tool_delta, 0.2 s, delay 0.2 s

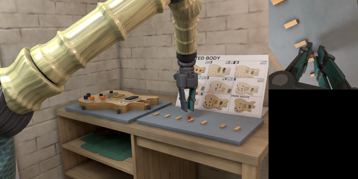R 214 305 1081, 0 100 0, 99 0 17, 16. Camera 1257, -1 20 98, 100 6 0

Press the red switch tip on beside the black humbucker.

R499501521
